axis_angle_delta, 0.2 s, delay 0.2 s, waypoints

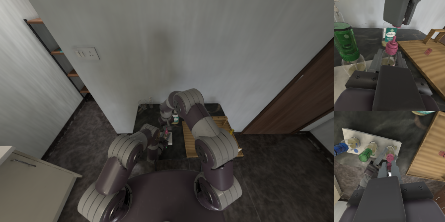R 468 -48 188, 1 0 -100, 32 -95 0, 14. L 470 -52 93, 85 -50 -18, -51 -86 0, 39. Base. Head -6 49. Camera 21 -8 888, 66 -7 -75, -10 -100 0

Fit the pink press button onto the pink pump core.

right position: 0.0 -0.2 -1.1; rotation: -0.21 0.62 -0.76 0.7; gripper: 0.0
left position: 0.0 -0.1 0.0; rotation: 0.92 -0.33 0.20 0.5; gripper: 2.8
base: 0.0 0.0 0.0
head: 0.5 -0.1
